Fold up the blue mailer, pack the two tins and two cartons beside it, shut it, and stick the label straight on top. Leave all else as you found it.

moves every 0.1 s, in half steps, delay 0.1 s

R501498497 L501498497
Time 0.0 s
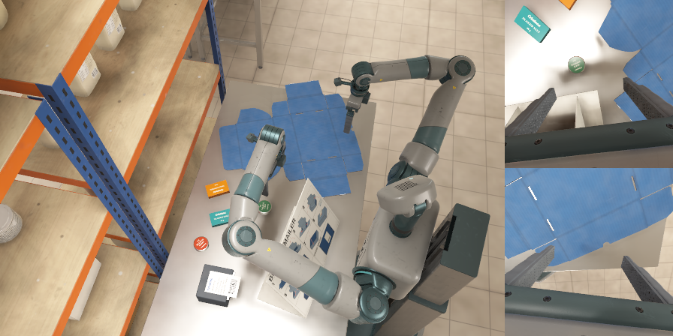C558 R586868533500600500544500590128e671804532 L502855458500600500544500590128e477800378

R501494497 L501494497
R501484497e497488502 L501484497e500488504
R501468497e498472501 L501468497e499472503
R501452497e498456501 L501452497e499456503
R502438496e498446501 L502438496e502446503
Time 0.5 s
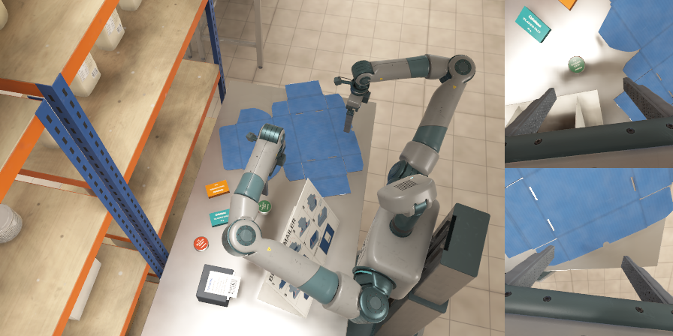C558 R586866533500600500544500590128e671802532 L502853458500600500544500590128e477798378

R502432496e498442501 L502434496e502442503
R501432497e497442502 L501432497e502440503
R501438497e497444502 L501438497e502442503
R501442497e497446502 L501442497e502446503
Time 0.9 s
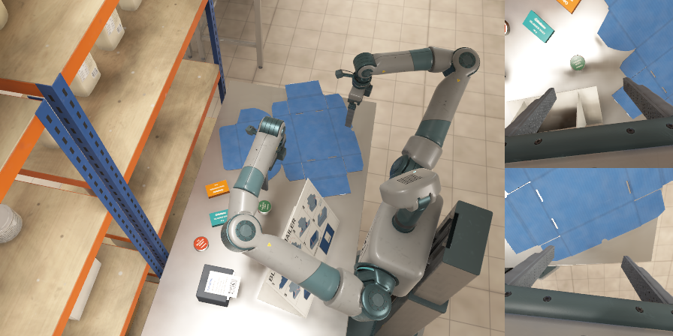C558 R586855533500600500544500590128e671791532 L502841458500600500544500590128e477786378

R501444497e497448502 L501446497e501448502
R501444497e497448502 L501446497e499450503
R502446499e498448504 L501446497e499450503
R502444499e498446504 L502444496e499448503
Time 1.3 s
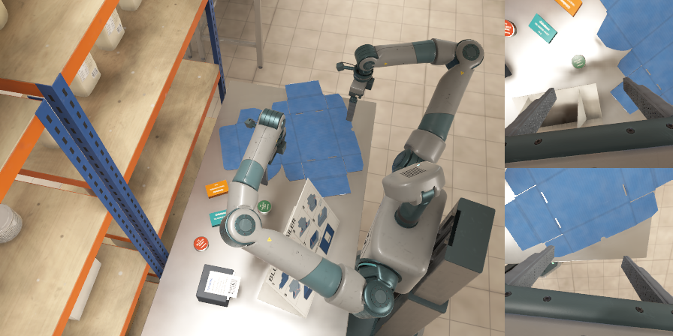C558 R586847533500600500544500590128e671784532 L502833458500600500544500590128e477779378

R501442497e497444502 L502442496e499446503
R502440496e497444502 L502442496e501446502
R502448496e498448504 L501448497e499450503
R502462496e498458504 L501462497e498458504
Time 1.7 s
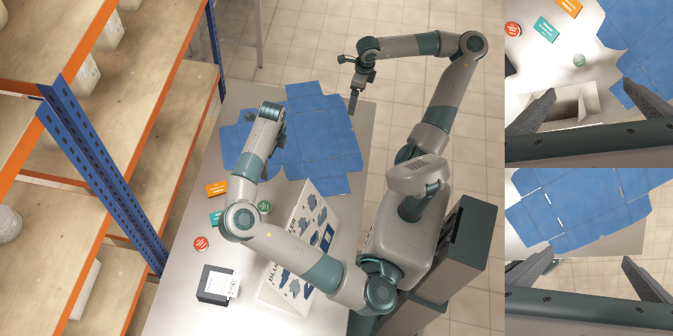C558 R586838533500600500544500590128e671775532 L502824458500600500544500590128e477770378

R501478497
hold
L501496497
R501496497
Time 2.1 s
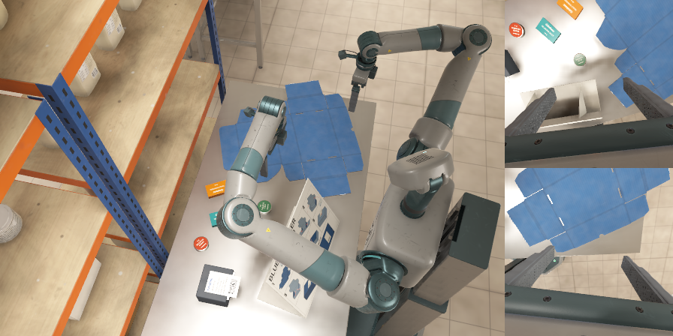C558 R586833533500600500544500590128e671769532 L502820458500600500544500590128e477765378

hold
hold
hold
B500499501
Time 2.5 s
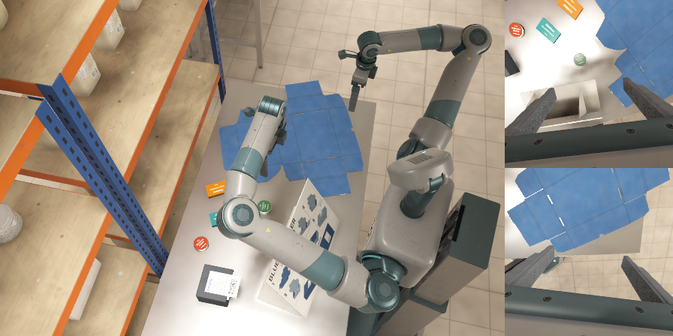C558 R586833533500600500544500590128e671769532 L502820458500600500544500590128e477765378

B498495502
B496490504
B494484506
B493479508
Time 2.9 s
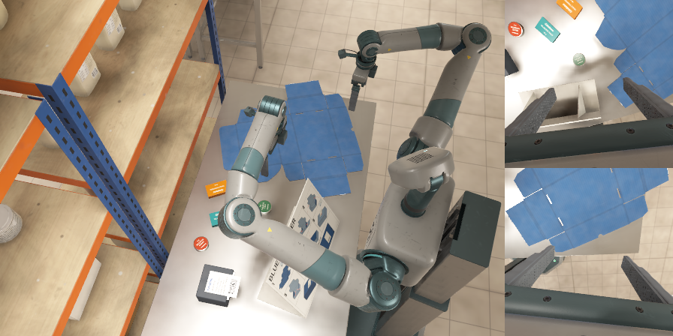C558 R587833535500600500543500590128e672769534 L503820459500600500543500590128e479765378

B491474511
B490469513
B488464515
B487460516
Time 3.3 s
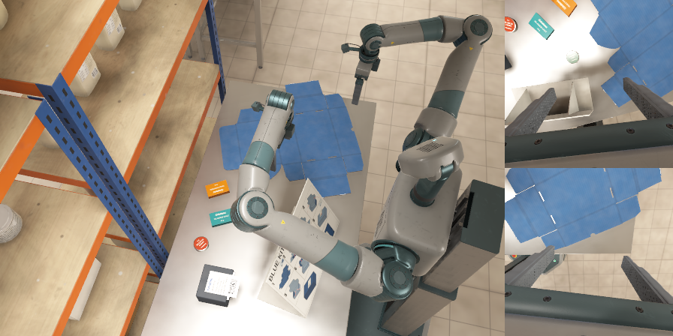C558 R590833543500600500540500592128e675769544 L509820465500600500540500592128e487765383

B485456518
B484452520
B483448521
B482444522
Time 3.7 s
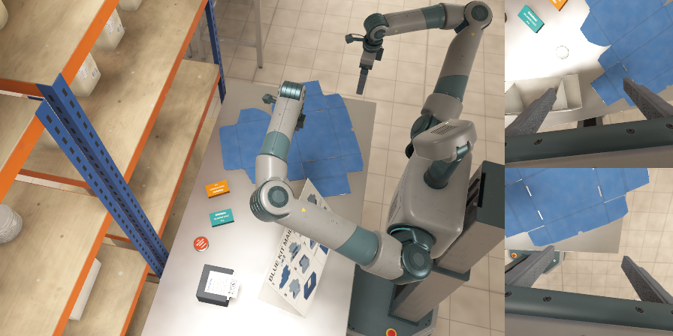C558 R596833556500600500535500594128e680769560 L519820473500600500535500594128e500765390

B480441524
B480438526
B479436526
B479434527
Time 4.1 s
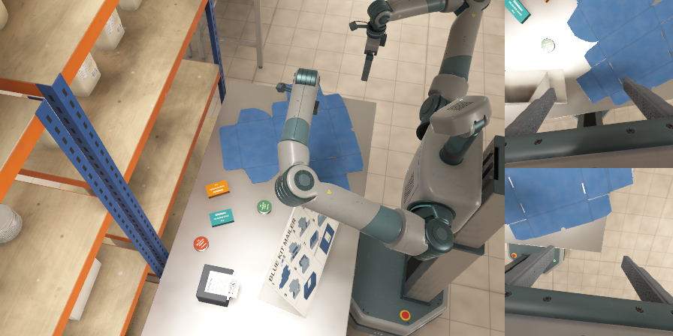C558 R602833574500600500528500596128e685769584 L531820486500600500528500596128e517765401

B478432528
B478431528
B477430528
B477430528
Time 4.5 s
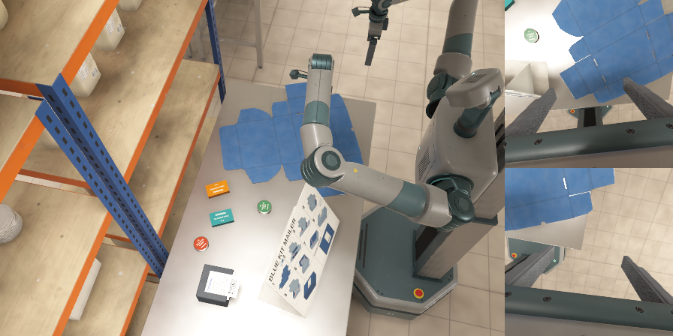C558 R607833597500600500519500598128e690769618 L545820503500600500519500598128e541765419

B477429529
B477430529
B477431528
B478432527
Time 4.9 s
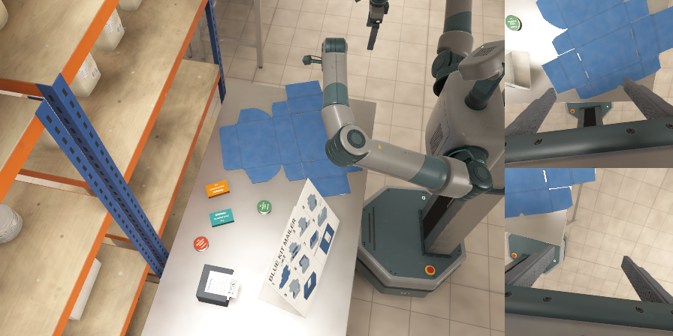C558 R610833616500600500512500599128e691769639 L555820518500600500512500599128e555765431

B479433527
B479435527
B480438526
B481441524
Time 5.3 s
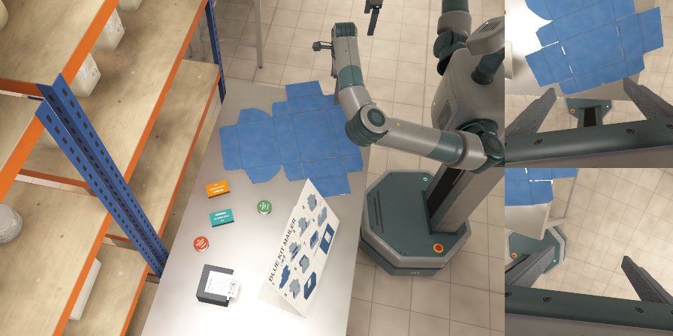C558 R612833639500600500503500600128e690769673 L565820536500600500503500600128e576765452

B482444523
B482447522
B483451520
B485455518
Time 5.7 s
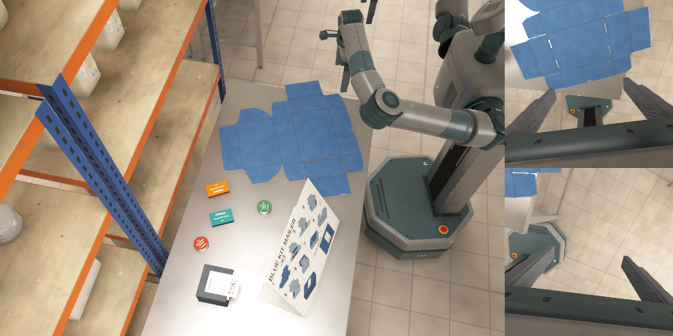C558 R612833654500600500498500600128e688769689 L571820549500600500498500600128e585765464

B487459517
B488463515
B489468513
B490473511
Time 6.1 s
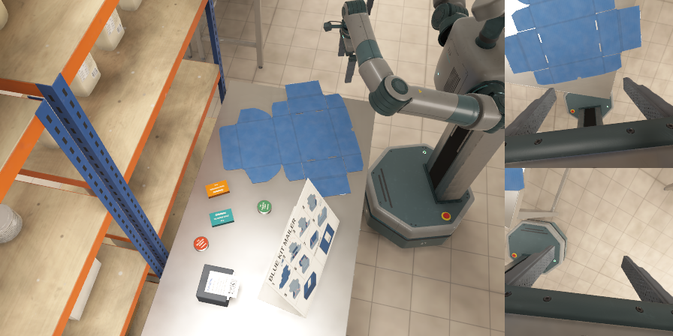C558 R611833666500600500493500600128e686769706 L576820560500600500493500600128e594765476

B492478509
B494484507
B496489505
B498494502
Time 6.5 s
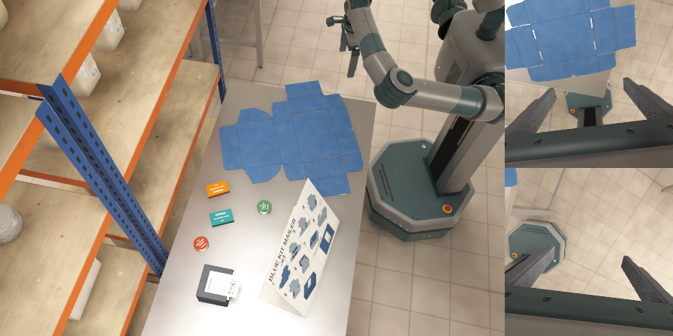C558 R611833673500600500490500600128e684769716 L578820565500600500490500600128e599765483

hold
hold
hold
hold
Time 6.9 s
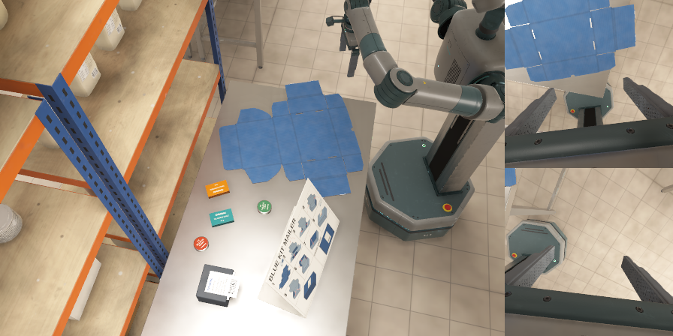C558 R611833673500600500490500600128e684769717 L578820565500600500490500600128e599765484

hold
R522544501500500500494e511520507 L488518477500500500495
R539590502500500500488e531524509 L475540455500500500490
R555628502e542524507 L462558434
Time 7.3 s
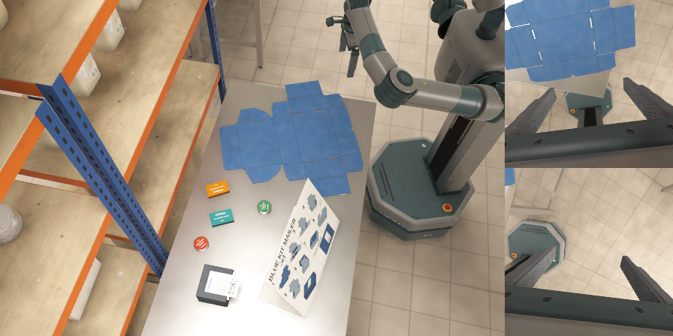C558 R612837674500600500491500600116e684770717 L577821564500600500490500600118e599765484

R558638500498500501493e542514503 L458562432503498501495
R549640491e518518506 L457562430
R532636480498498501494 L458562432503498501496
R489612455 L458562432
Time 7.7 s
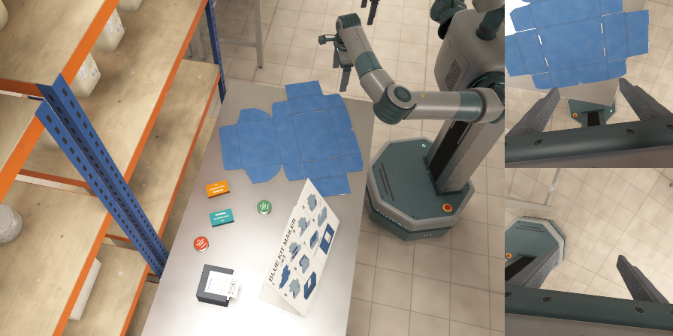C558 R621862673500600499490501600103e690774719 L569832552500600501490499599109e598774471

R448582434499498498496 L459562433500500500495
R424550425e370674528 L464554440501500502500
R422530430498500501500e375694511 L469546449
R429518438e389700491 L475538455
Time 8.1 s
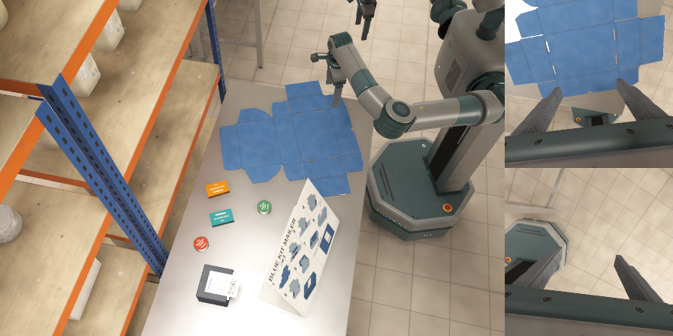C558 R613873664501600498489502599099e676791722 L563841543500600502489498599104e598780465

R428514436499500503495e383700470 L476538454500500500495
R420514430e366690446 L473542451
R407516421500500500496e354666425 L467550445502498499495
R394520410e348620417 L462556439503498501500
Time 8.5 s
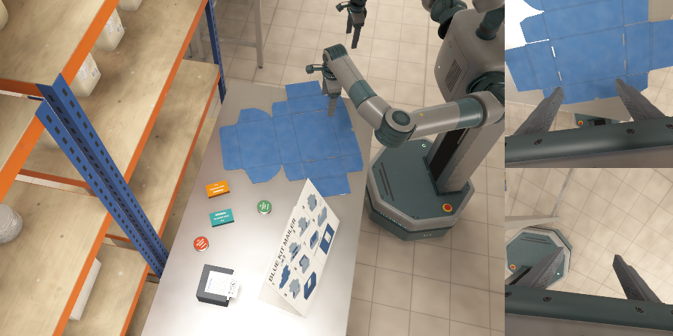C558 R600876654500600497490503599090e658822719 L559848536500600502490498599094e599785460

R388520404500498500496e354564418 L459560433503498501495
R386520401e362514423 L460562431
R386520401498498501496e372482428 L460562431501500502495
R384520402e379474424 L458562432
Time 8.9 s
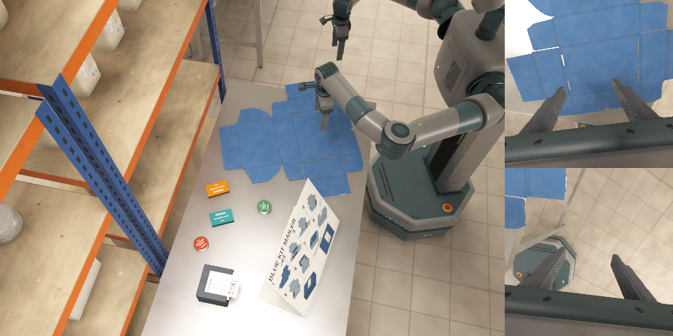C558 R579881636502600497489503599082e628836703 L551860524501600503489497599084e600793452

R382522403499500503495e388490416 L458562432501500502495
R381522404498500504500e394506403 L457562430
R381524401498500504496 L457562430501498502496
R381524401 L458562432
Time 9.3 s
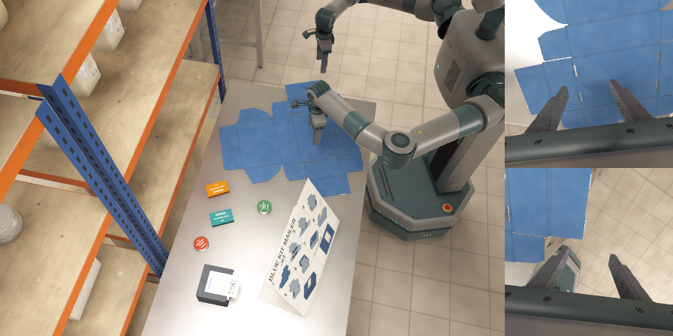C558 R560884620502600496488504599073e610835688 L543870513500600504489496599075e602799448

R383524400498500504496 L458562432501498502495
R382524403 L458562432
R382524403498500501495 L458562432501500502495
R382524403 L458562432
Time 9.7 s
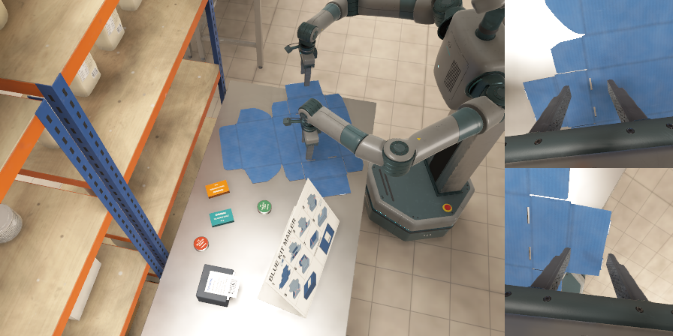C558 R542888606501600496488505599064e599837673 L537879503500600504488496599065e603804446

R382524403498500504496 L458562432501500502495
R382524403498500504500 L459562429501498502500
R390522412 L460558435
R423516439 L475540455
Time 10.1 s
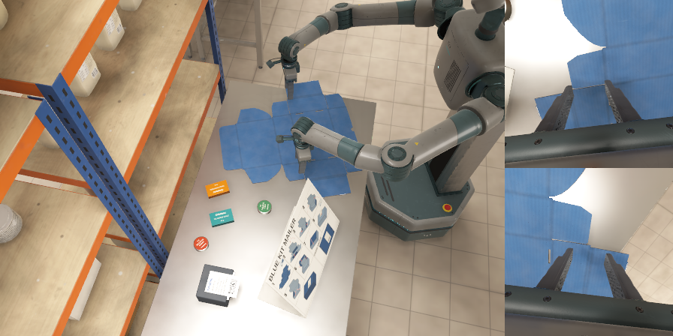C558 R521892588502600495488506599060e585834645 L529891490500600506487494599060e603812445

L488520477501500502500
hold
hold
hold
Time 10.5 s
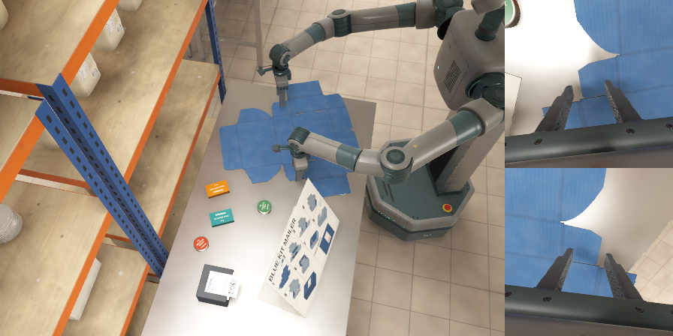C558 R516893583501600495488505599060e583833638 L527894487500600506487494599060e603814445

hold
hold
R502498499
L503496501
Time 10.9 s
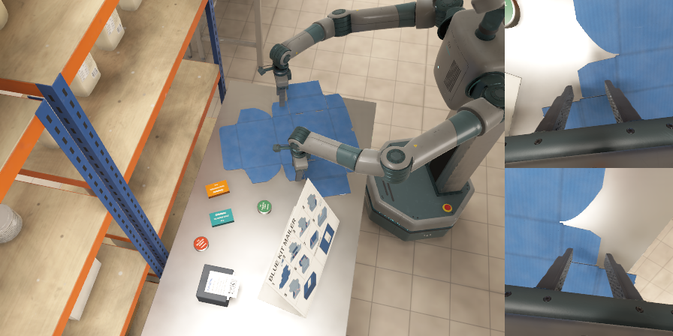C558 R515894584501600494488506599060e584833638 L527894487499600506487494599060e603814445

hold
hold
L503496501
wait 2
R503502501 L504502502
R502520499500498500500 L501520506
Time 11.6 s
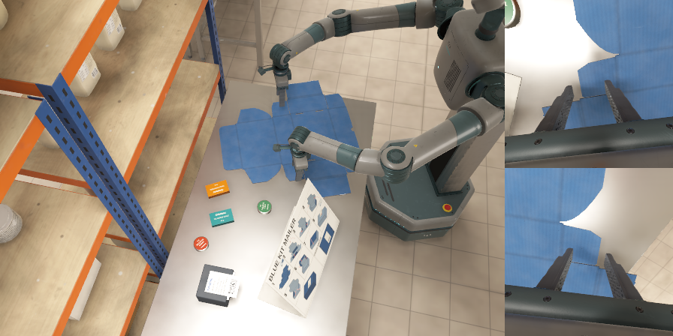C558 R515894583501600494488506599060e584833638 L527894487499600506487494599060e603814445

R502540496 L500540512
R503552493 L499550514
R504548491 L501548513
R505532485 L502532518
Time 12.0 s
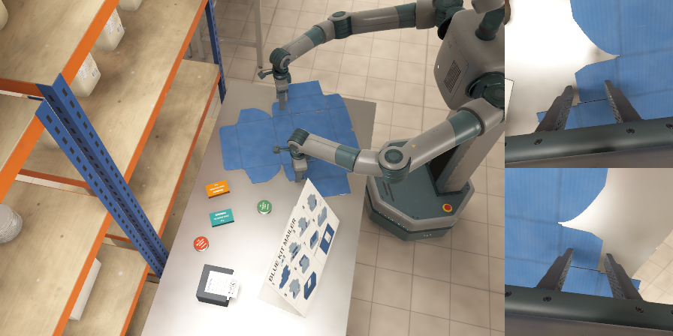C558 R515900583501600494487506599060e584835637 L527900489500600506487494599060e603817446

R505512481 L500512519
R506490482498500501500 L500492519
R503474486 L500478516
R503454486495500499500e496488493 L500456516505500501500
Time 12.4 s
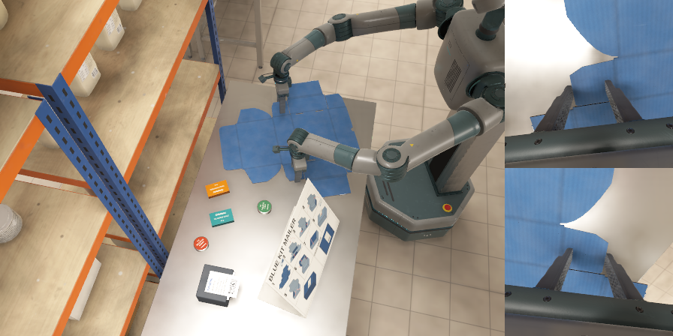C558 R516902581501600495488505599061e584837635 L527902491500600505487495599061e602819449

R505436481491498501500 L501436521508500502500
R508426467486498499500 L499424533514502503500
R510424454483498499500 L498424546518502503500
R509436438476500496500 L496436563524502502500
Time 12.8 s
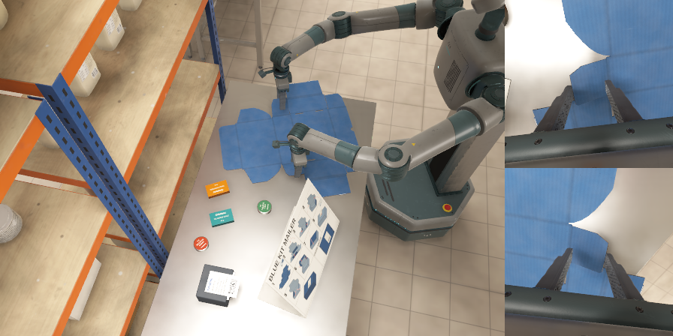C558 R516893579501600491487509599061e583834636 L526893493499600508487492599062e602815447

R511454423472500496500 L494454579528500504500
R514476405470500497500 L491474597530500503500
R517496389472498496500 L488496615527500502500e485516537
R516524385474498495500 L489524619529502501500e480536545
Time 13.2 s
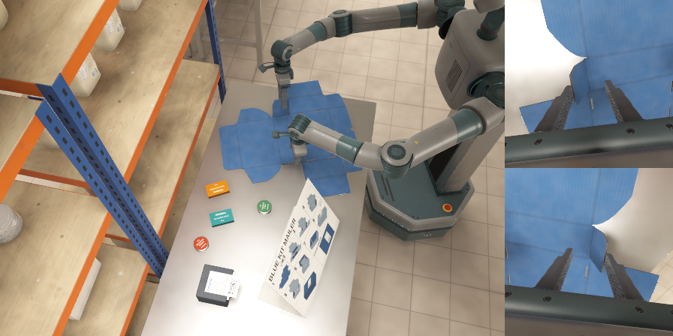C558 R518881566501598478487522597060e582831632 L525881506496598522488478597061e601812450

R514552393473498493500 L490552609529502501500e487548536
R512578420475500494500 L493580581526500500500e496568521
R507594446480502494500 L495596553522498501500
R507556461480502498500 L497556542518500503500
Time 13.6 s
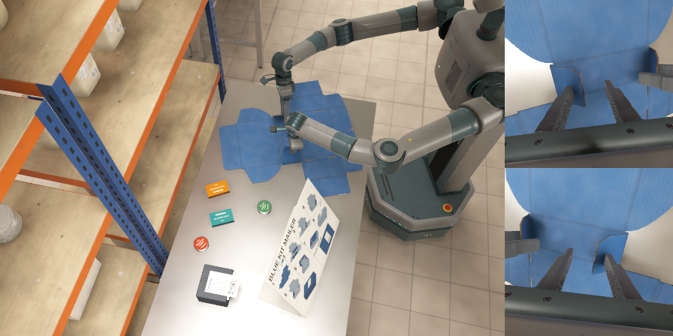C558 R519890552505594468488533594060e582836626 L523890520497594533488467594060e599817455

R513534476 L507534526512500504500
R513502490501500502500 L508500514498500501500
R503468501516500504500 L505468501483500499500
R496442528528500504500 L502442473472500496500
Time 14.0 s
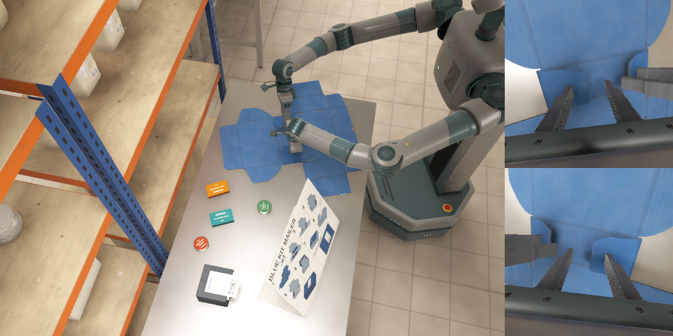C558 R520895548505593463488537592060e584842626 L523895524496593537488463592060e599823455

R493436561534500505500 L507436442466500498500
R492454591535500504500 L513454410465500496500
R500478603533500504500e497472525 L523476399467500496500
R539494586e508504556 L559494424
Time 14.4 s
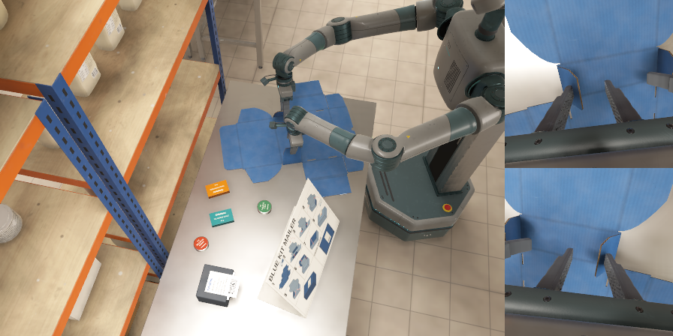C558 R519886558502598481487519597060e581833625 L524886514497598519488481597060e598813456

R582500565e522534582 L595502456487500498500
R604506567 L619506460
R601508586 L619508441
R578516612 L601514412496500498500
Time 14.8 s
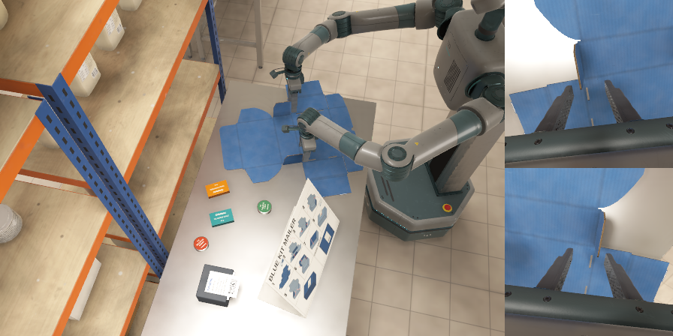C558 R532887572500599487487512598060e586837644 L540887504498599511488489599060e606810440

R555520628 L582522389496500498500
R539522638 L570526377495500496500
R533522642 L565526372493500497500
R531520643 L564522370e576504421
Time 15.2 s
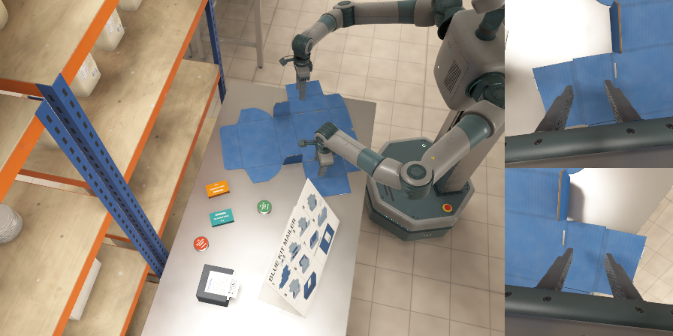C558 R539890590501599487487513598060e592840659 L551890487498600509488491599060e615811428

R530520634 L560520376495500499500e572498430
R523514596 L545514412
R513508553 L526508451
hold
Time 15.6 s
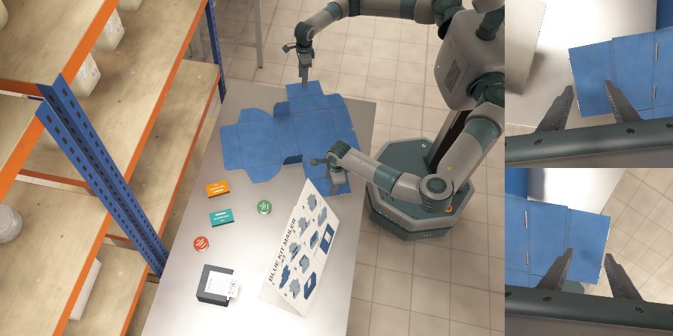C558 R543893611501599487487513598060e603840677 L561893469499600507488493599060e629811414

L502500496
hold
hold
hold
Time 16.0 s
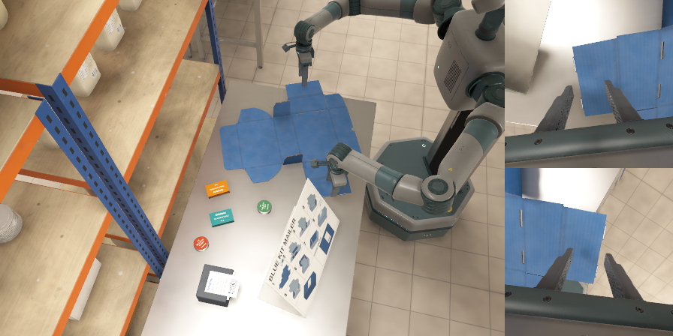C558 R543893611502599487487513598060e603840678 L561894468499600506488494599060e629811414

hold
R503496501
R504496500 L503498501
hold
hold
